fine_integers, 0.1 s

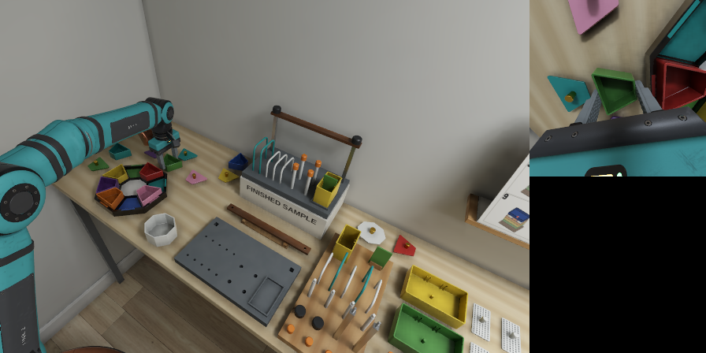R 852 -74 28, 0 0 -100, -91 41 0, 58. Base. Camera 45 -512 764, 73 5 -68, 13 -99 7
85224,-7426,2824,17087,-26325,44,5800,0,0,0

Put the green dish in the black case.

85224,-7413,3377,17089,-26332,64,4804,0,0,0
